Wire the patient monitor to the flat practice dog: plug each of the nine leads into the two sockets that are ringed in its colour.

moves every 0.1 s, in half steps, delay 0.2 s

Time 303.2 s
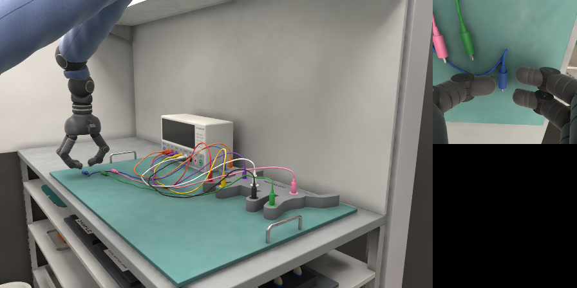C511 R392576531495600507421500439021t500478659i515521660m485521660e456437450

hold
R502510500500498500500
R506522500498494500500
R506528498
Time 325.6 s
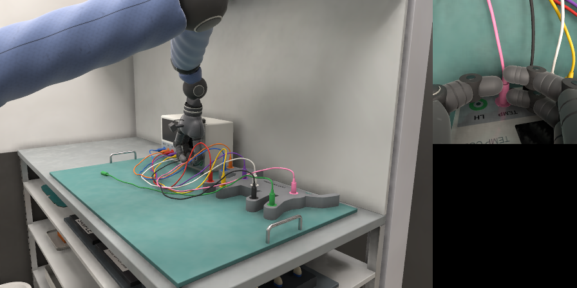C511 R477575543490597522444476579003t500486658i515509660m485514660e489467416

Rt500494500i500508501
Rt500498499i500502500m500502500
Rt500501499
Rt500501500m500499500
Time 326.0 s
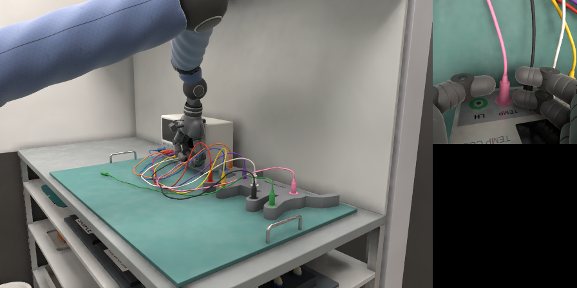C511 R477575543490597523444476579021t500478658i515521660m485521660e489467416

R496498498
R496494498
R496490498
R492480492500494500500
R482470484500486498500
R464462477500474496500
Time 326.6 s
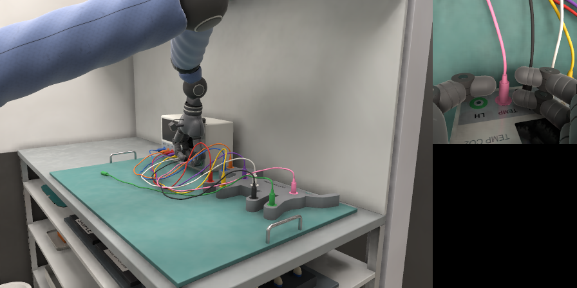C511 R477574542490597522443476578020t500478659i515521660m485520660e489466415

R444464473500460494500
R424472471500446492500e484464496
R408484474500438490500e480462508
R396492478500432490500e478466520
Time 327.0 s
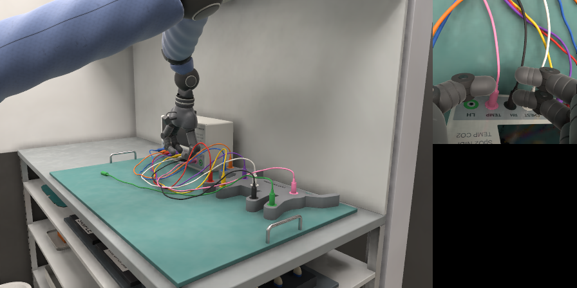C511 R466567537488597520423479560020t500478659i515521660m485520660e486459412

R394500482500430490500e478472528
R392504486500430490500e475472536
R394506486500432490500e473474540
R394504486500432492500e469472545
